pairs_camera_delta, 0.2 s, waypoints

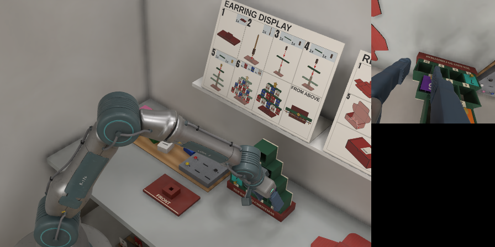R 242 228 1594, 31 49 81, -72 -44 54, 50. Base. Camera 1277, 0 -78 -62

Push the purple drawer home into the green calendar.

position x=+7 y=-4 z=+6 rotation rx=+0.1 ry=+0.2 rz=-0.1 | base forward=+0 left=+0 turn_left=+0.0
